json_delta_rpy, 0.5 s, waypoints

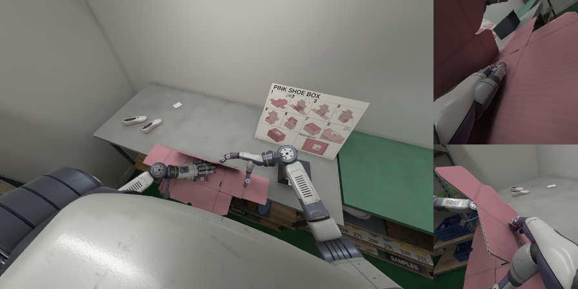R 367 48 964, -70 41 -58, 45 89 8, 96, tips 15 -23 117, 22 116 118, 4 117 119, -13 117 115, -28 114 95. L 347 214 805, 20 -26 -94, -56 76 -33, 31, tips 56 -104 74, 27 -144 96, 5 -154 101, -17 -145 97, -40 -123 85. Base. Head 21 56. Camera 115 24 1531, 53 20 -82, 35 -94 0

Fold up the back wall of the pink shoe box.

{"right": {"position": {"x": -36.9, "y": -2.0, "z": -25.0}, "rotation": {"roll": -4.3, "pitch": -8.0, "yaw": 2.8}, "thumb": {"thumb_x": 0.0, "thumb_y": -0.2, "thumb_z": -0.1}, "index": {"index_x": -1.0, "index_y": -0.1, "index_z": 0.5}, "middle": {"middle_x": -0.2, "middle_y": -0.4, "middle_z": -0.2}, "ring": {"ring_x": 0.0, "ring_y": -0.2, "ring_z": 0.1}, "little": {"little_x": 0.6, "little_y": 0.0, "little_z": 0.2}}, "left": {"position": {"x": -2.4, "y": 2.1, "z": -7.8}, "rotation": {"roll": 1.7, "pitch": 2.0, "yaw": 0.0}, "grip": 0.17, "thumb": {"thumb_x": 0.8, "thumb_y": 0.4, "thumb_z": 0.1}, "index": {"index_x": -0.9, "index_y": 3.3, "index_z": 4.0}, "middle": {"middle_x": -1.0, "middle_y": 10.1, "middle_z": 11.0}, "ring": {"ring_x": -1.0, "ring_y": 4.5, "ring_z": 4.3}, "little": {"little_x": -0.4, "little_y": 0.7, "little_z": 1.0}}}
